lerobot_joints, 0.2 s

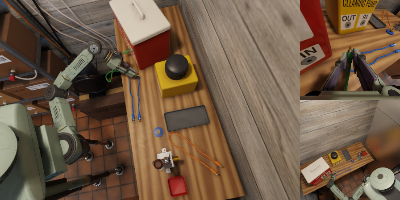R joints -99 83 70 95 53 80 40, 656 284 944, 50 -61 -62, -66 -73 18, 15. Torso joints 584. Base. Camera 612 -224 1767, 7 34 -94, 89 -44 -9
{"j1.pos": -99.1, "j2.pos": 83.1, "j3.pos": 69.7, "j4.pos": 94.8, "j5.pos": 53.3, "j6.pos": 79.5, "j7.pos": 39.7, "grip.pos": 13, "t1.pos": 584.3, "forward.pos": 0.0, "left.pos": 0.0, "turn_left.pos": 0.0}

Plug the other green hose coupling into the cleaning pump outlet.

{"j1.pos": -102.5, "j2.pos": 84.8, "j3.pos": 71.1, "j4.pos": 105.9, "j5.pos": 59.9, "j6.pos": 67.9, "j7.pos": 28.0, "grip.pos": 0, "t1.pos": 584.3, "forward.pos": 0.1, "left.pos": 0.0, "turn_left.pos": 0.0}
